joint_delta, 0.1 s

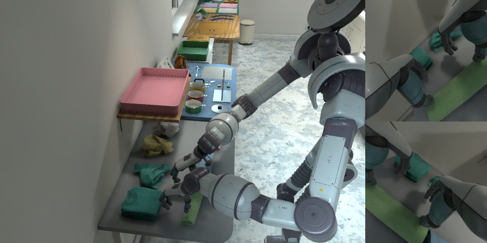R joints 55 8 -70 92 9 -85 67, 618 195 803, -6 0 -100, 100 5 -6, 60, tips 21 18 154, 30 99 154, 6 99 155. L joints 36 59 -41 102 48 -50 19, 633 355 800, -6 1 -100, -96 29 6, 63, tips 21 -17 153, 30 -100 154, 6 -100 154. Torso joints 535. Base. Camera 456 1285 1892, 13 -82 -56, -99 -15 -1

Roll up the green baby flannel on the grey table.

R503500499501490501501515t500492500i500506500m500506500 L500499503502491505503511t500506500i500495500m500495500 B500500500
